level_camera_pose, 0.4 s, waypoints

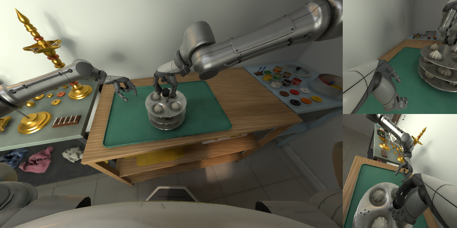R -24 327 390, 1 100 0, -90 1 44, 39, tips 14 23 134, 26 78 136, 7 78 135, -11 44 71. L -225 429 477, 40 87 -30, -60 0 -80, 28, tips 14 -20 134, 16 -81 135, 7 -47 80, -11 -43 71. Camera 537, 0 77 63, 100 0 0
R494582347501600500410501544039t500500500i500500500m500500500r500500500 L444607369540587470440500420028t500500500i500500500m500500500r500500500

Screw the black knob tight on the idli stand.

R494581348501600500403501477039m500501500r500500499 Lm500501499
